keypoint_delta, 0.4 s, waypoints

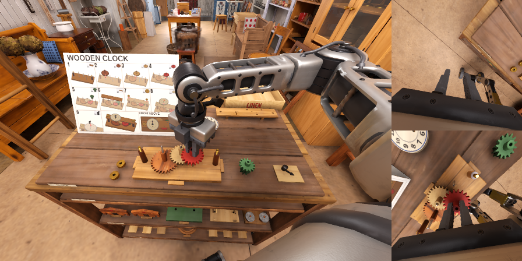R -10 347 266, 1 100 0, 79 0 -61, 15. L -505 278 112, 0 100 0, 91 0 42, 32. Base. Head -23 45. Camera 466, 0 71 71, 100 0 0

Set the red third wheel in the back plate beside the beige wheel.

R500519500510501491489501508 L500500500 B500500500 E501500
